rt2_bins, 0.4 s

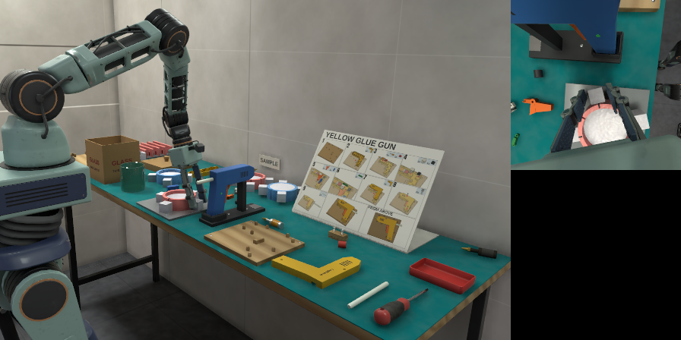R 545 125 44, 10 -26 -96, -95 -33 -1, 46. Base. Camera -276 -1015 520, 67 70 -26, 73 -68 2

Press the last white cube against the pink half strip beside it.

0 111 152 163 114 121 147 139 128 128 128
